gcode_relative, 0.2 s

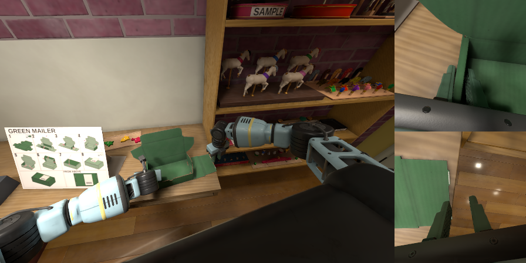R 509 -263 33, 0 0 -100, 21 -98 0, 30. L 536 102 26, 68 13 -72, -2 -98 -19, 18. Base. Camera 114 -26 633, 71 -23 -66, -30 -95 0

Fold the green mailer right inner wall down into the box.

T1 G91 G1 X-0.1 Y-0.7 Z-0.5 A0.3 B0.3 C-0.2 S26.6
T2 G91 G1 X0.0 Y0.0 Z0.0 A0.0 B0.0 C0.0 S16.8
